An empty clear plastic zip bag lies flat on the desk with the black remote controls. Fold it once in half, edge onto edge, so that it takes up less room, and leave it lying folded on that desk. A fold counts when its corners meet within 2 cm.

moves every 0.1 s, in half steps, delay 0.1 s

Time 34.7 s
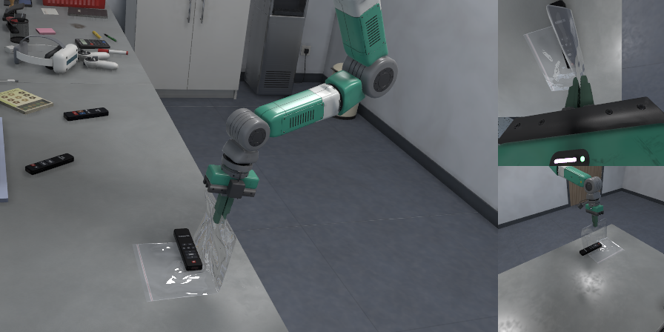C527 R503684540488599496594513532002e580600587

R455502487513502460500
R457506488515500461500
R457510488513500460500
R457510488513500460500
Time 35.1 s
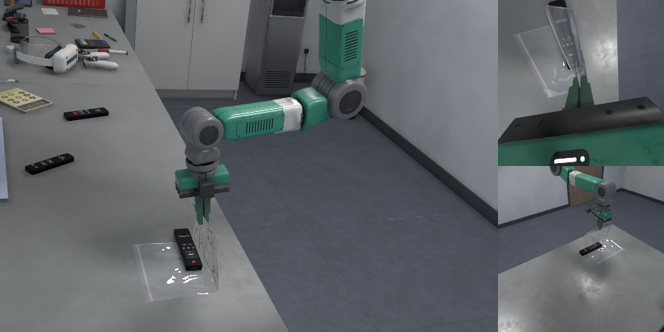C527 R494684537515599504594485531002e561611574

R457516488513500460500
R454520484515500461500
R454530484514500462500
R452536485514500462500
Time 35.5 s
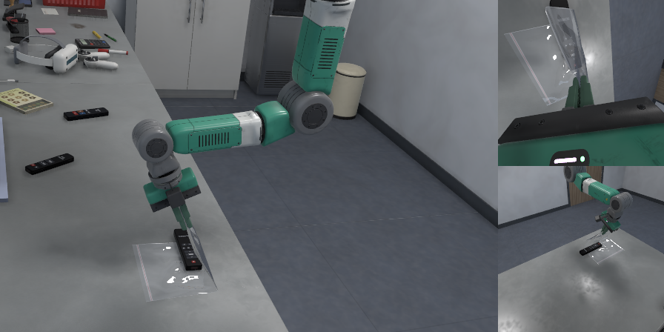C527 R486687534541590513586457529002e541615557

R455542487512500466500
R460544487510500471500
R475534492507498481500
R487516496
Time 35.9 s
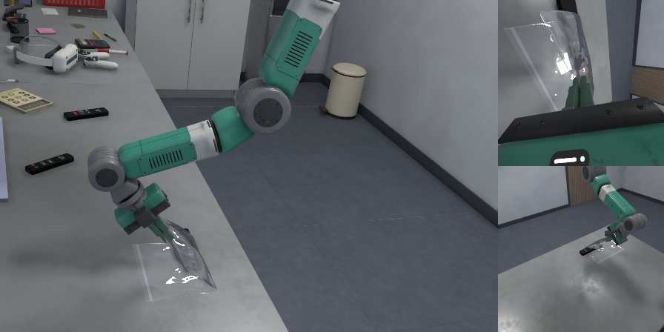C527 R477695531561577519573436524002e515609539

hold
hold
hold
hold
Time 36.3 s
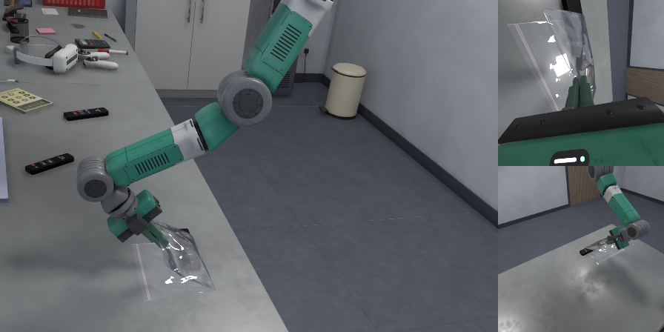C527 R475697531564574521570433524002e508606537

R502500501500500500540
R502500501500500500540
R500500500500500500540
R500500500500502500535
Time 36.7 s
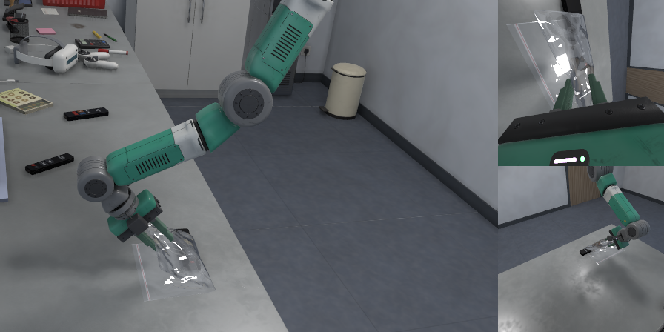C527 R476697531564574521570433524040e509606537

hold
R502500501500500500500
R493492496
R472470488497500505500
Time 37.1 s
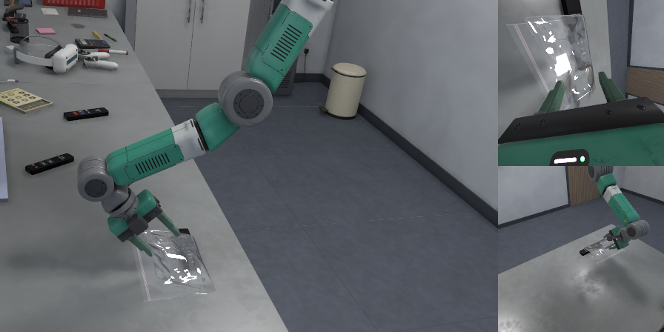C527 R476697531564574521570433523064e509606537

R456452489496500512500
R465454507494500521500
R484466532490500529500
R504480560488500534500
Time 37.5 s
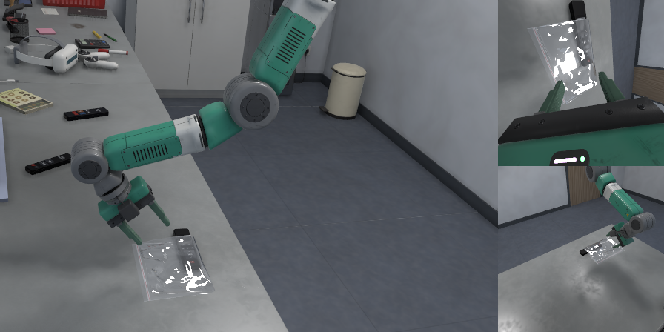C527 R469689531556581518577441525064e512608538

R513490578488500537500
R519500588488500537500
R524506590489500535500
R529512590489500535500
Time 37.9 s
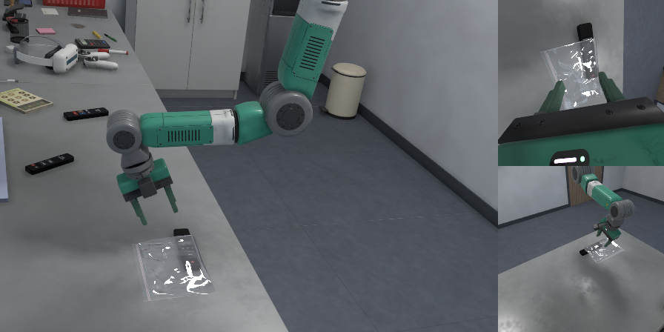C527 R471687545535593511588464529064e532614551

R535520587489500535500
R540530576488500534500
R542540563488500532500
R540552545491500527500
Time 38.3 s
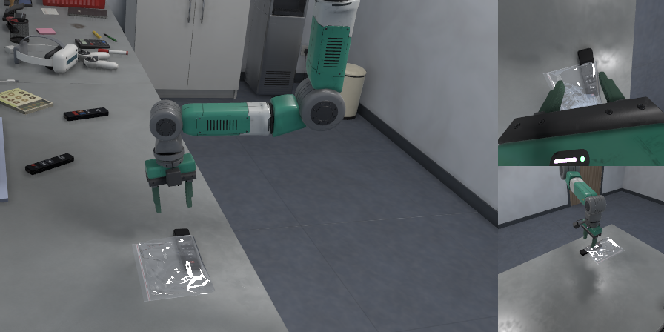C527 R478691561512599504594487531064e552614566

R530552526494500521500
R516534512
R506512505
hold
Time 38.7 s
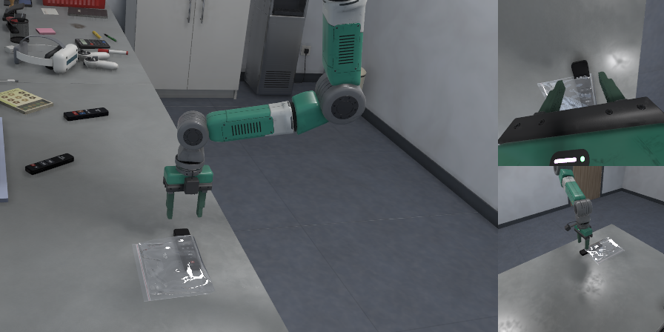C527 R484700566500600500595500531064e564611572

hold
hold
R500508500
R500522500e498518504
R500538500e500536504
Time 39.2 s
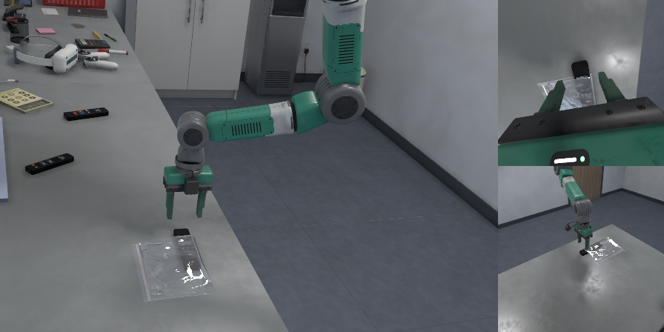C527 R483700566500600500595500531064e564611572

R500550500e499548502
R500552500e498548499
R500552500e498546499
R500542500e502544501
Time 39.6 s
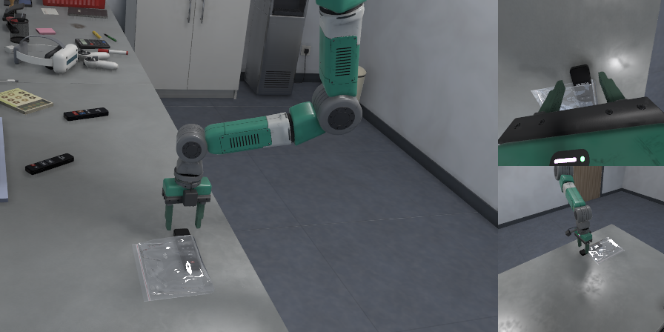C527 R483709566500600500595500531064e564619572

R500526500e505540503
R500510500
hold
hold
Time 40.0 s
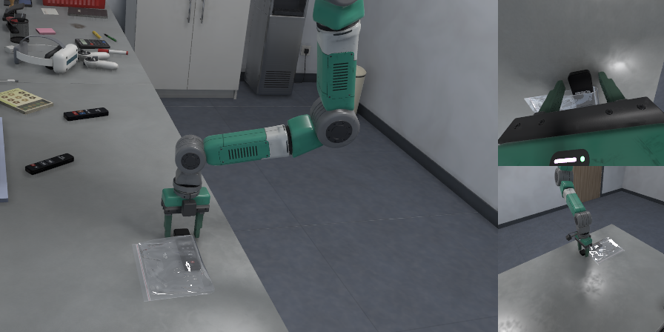C527 R483715566500600500595500531064e564626572

hold
hold
R500500500500500500460
R500500500500500500460
R500500500500500500460
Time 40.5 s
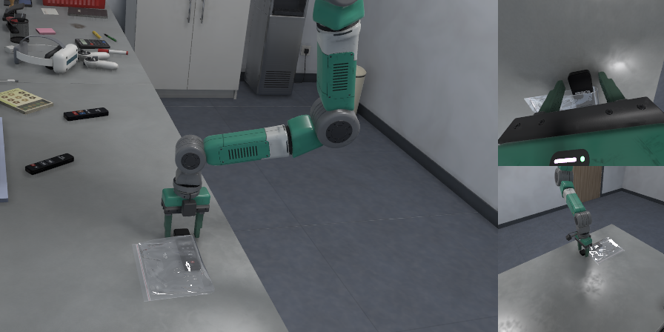C527 R483715566500600500595500531064e564626572

R500502500500500500460
R497500501500500500490
R488500505500500500490
R478498513500500500490
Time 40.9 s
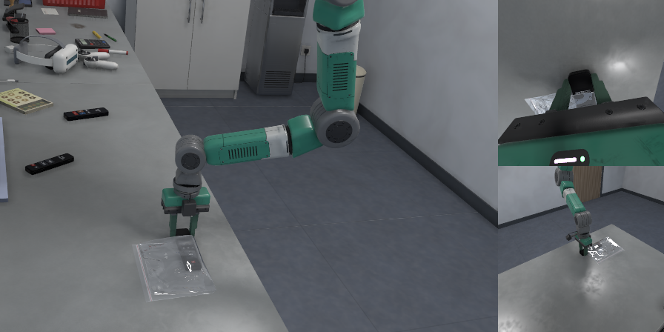C527 R483715566500600500595500531038e564626572

R471498526
R470498539
R468498556
R464498569
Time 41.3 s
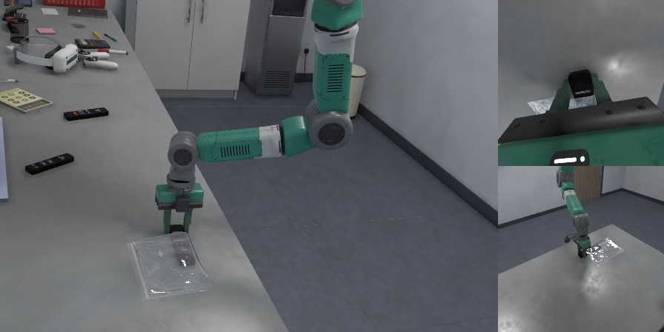C527 R478715571500600500595500531038e560627571

R461498583
R460498594
R462498599502498501500
R462498599502496501500
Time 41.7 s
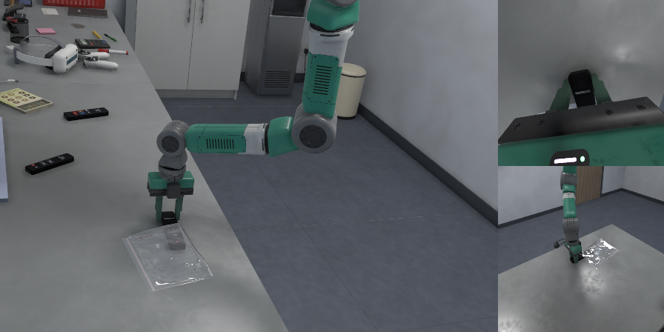C527 R471714586500600499595500531038e551629567

R465498598502496501500
R466496599500496500500
R468494600500494500500
R466494599503492499500
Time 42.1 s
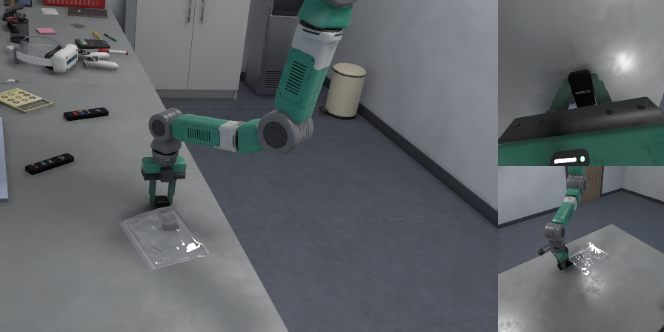C527 R464714606500600499594501534038e532630558

R467494602503492499500
R466494604503492499500
R469494598503492499500
R473498587503492499500
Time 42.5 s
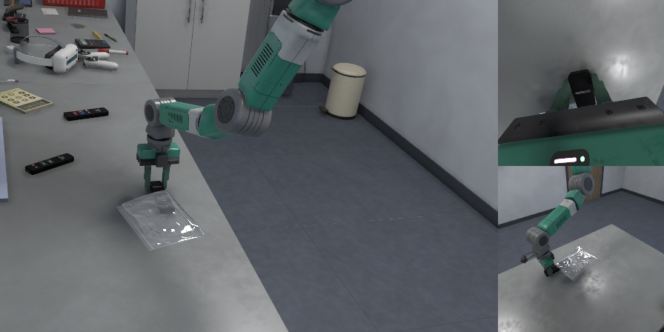C527 R458714624500600499592501539038e507623562

R480504573502494501500e464462582
R482506563502494501500e481464584
R490508551e487468576
R489508539500496500500e489468568
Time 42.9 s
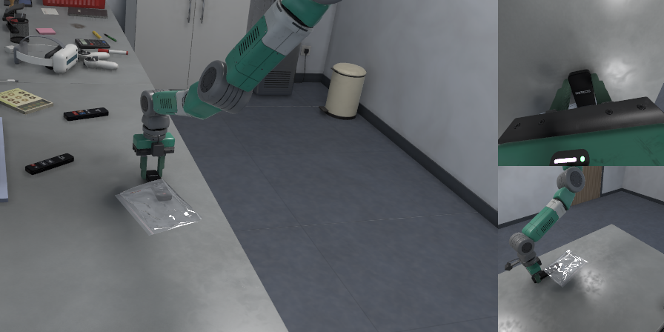C527 R453714639500600500590500543038e498615578

R493504523
hold
hold
hold
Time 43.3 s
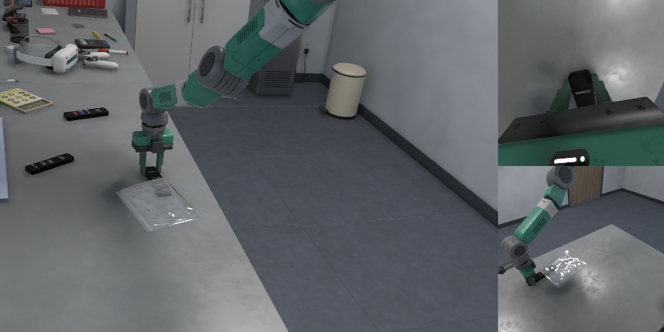C527 R452715645500600500589500545038e497610587

R509500482502500501500
R518494464504502502500
R526486444507502504500
R528480438511502505500
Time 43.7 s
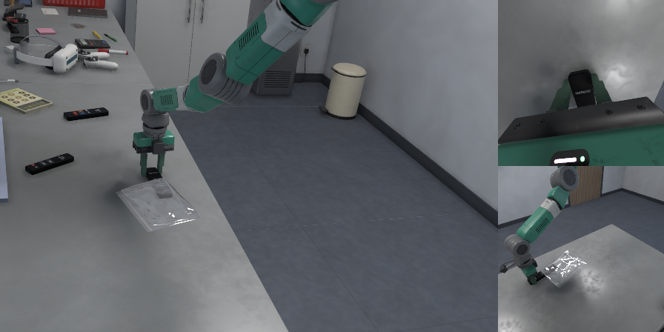C527 R453714642499600501590500544038e499614580

R534474427514502507500
R535470421518502509500
R535466417520502510500
R534464419518502509500
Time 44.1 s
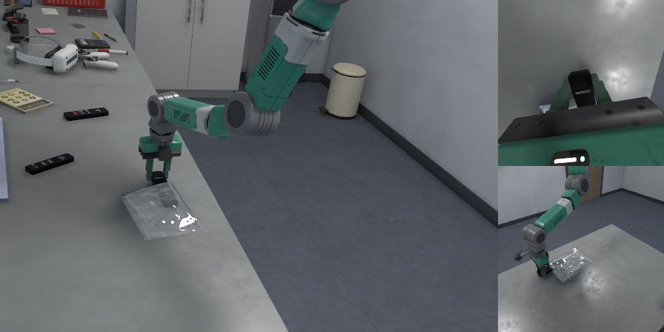C527 R459710628495599511590500543038e519627562

R534464419518502509500
R533466416515500510500e632498512
R532470418513500509500
R530472421513502509500
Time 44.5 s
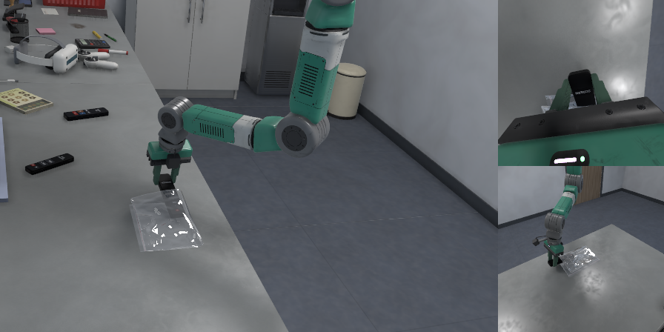C527 R466703613490597524591499542038e548630561

R524476434513502506500
R520480445509500504500
R512486468505500503500
hold
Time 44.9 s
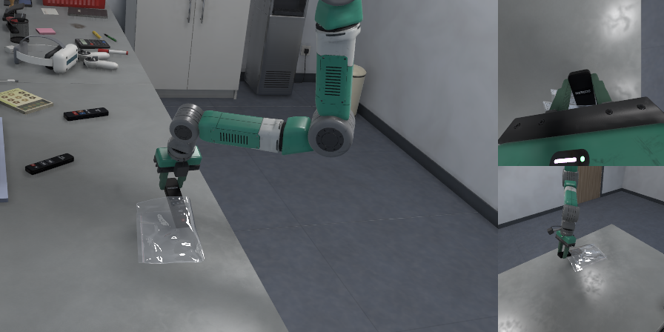C527 R471698599486594532591500541038e563628563

hold
hold
R481494533509500504500
R464490569518500509500
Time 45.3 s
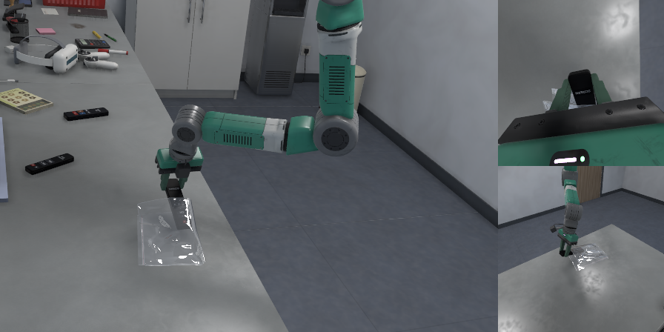C527 R472698598485593533591500541038e564627563

R452492592518500509500
R454498593511498505500
R457502595505498503500
R459506596502496501500
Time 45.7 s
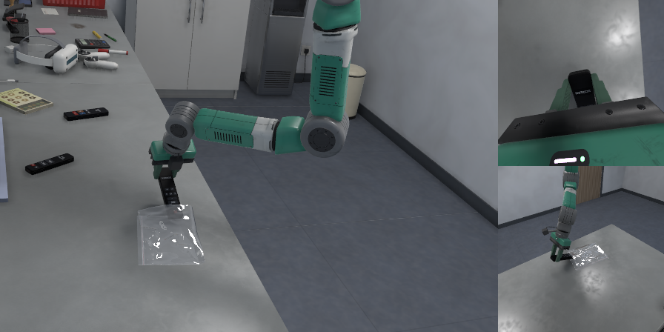C527 R464697613481589541591500541038e556629563

R464512596496496498500
R467518598491498496500
R470522592484498492500
R474522579482498491500
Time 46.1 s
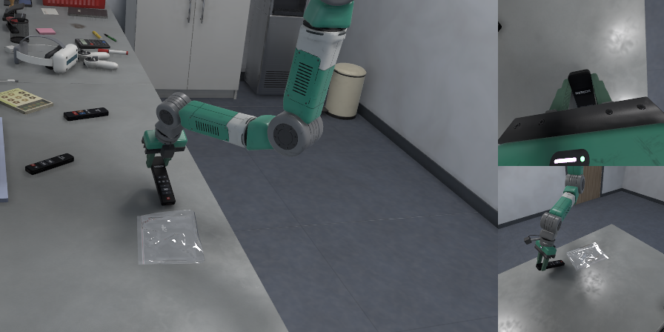C527 R457699632481590539590500543038e538630560

R481512551486500493500
R494504521
hold
hold
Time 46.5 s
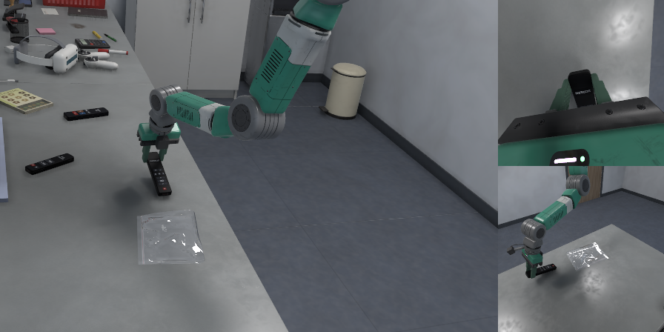C527 R453702642485594530590500544038e518626562

hold
R497514505489498495500
R496530509479498489500
R491536513471498486500
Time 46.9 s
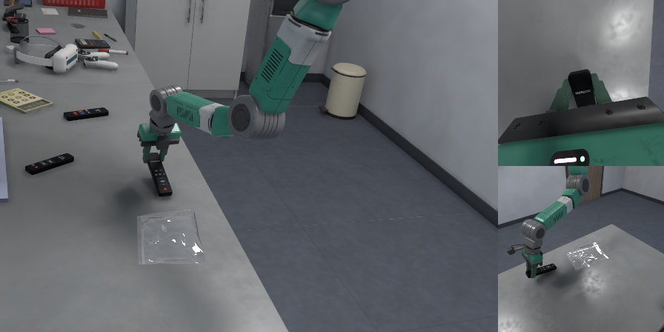C527 R454703642486595528590500544038e516626562

R494536508471500486500
R497534505473500487500e446458574
R498532504479500489500e463460575
R501528503482500491500e470460574
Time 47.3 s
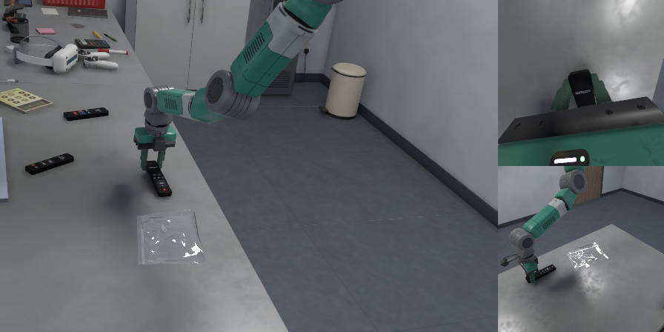C527 R452711644495599510589500545038e502618574

R499522502486500493500e475460568
R497512501491500496500
hold
hold
